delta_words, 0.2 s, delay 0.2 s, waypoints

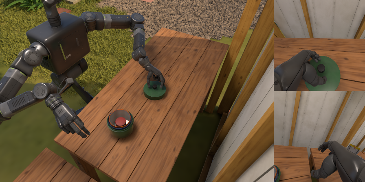R -244 704 443, 48 87 -15, 44 -38 -81, 73, tips 15 3 124, 24 91 126, 6 91 125, -10 40 66, -22 39 60. L 92 887 866, -3 87 -50, -100 0 5, 59, tips 15 -12 124, 24 -86 125, 6 -85 125, -10 -40 66, -21 -39 59. Base. Camera 1792, -2 73 68, 100 3 0

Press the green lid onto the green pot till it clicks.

R down 1 near 1 tipaway 0 open 1t501499500i500500500m500500500r500500500l500500500 L right 0 tipright 1 close 14t500493501i500509500m500508500r500501500l500500501 B501499500
